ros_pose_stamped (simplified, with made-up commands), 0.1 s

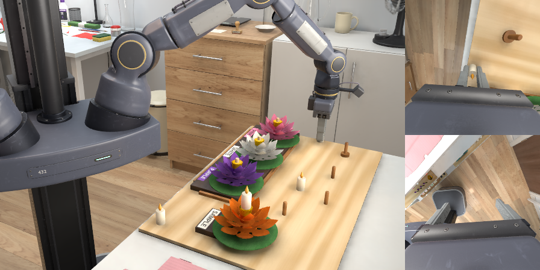R 395 -391 283, 0 0 -100, 0 -100 0, 110. L 226 702 32, 0 0 -100, 63 -77 0, 18. Base. Camera 1106 -193 585, -79 44 -42, 49 87 0
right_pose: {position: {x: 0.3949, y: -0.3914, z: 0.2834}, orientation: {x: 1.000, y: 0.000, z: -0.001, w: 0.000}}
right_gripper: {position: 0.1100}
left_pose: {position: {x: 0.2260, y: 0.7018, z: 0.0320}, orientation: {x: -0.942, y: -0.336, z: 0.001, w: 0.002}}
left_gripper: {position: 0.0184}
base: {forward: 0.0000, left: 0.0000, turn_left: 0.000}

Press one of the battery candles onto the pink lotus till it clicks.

right_pose: {position: {x: 0.3949, y: -0.3912, z: 0.2835}, orientation: {x: 1.000, y: 0.000, z: -0.001, w: 0.000}}
left_pose: {position: {x: 0.2214, y: 0.6941, z: 0.0648}, orientation: {x: -0.942, y: -0.336, z: 0.001, w: 0.003}}
left_gripper: {position: 0.0096}
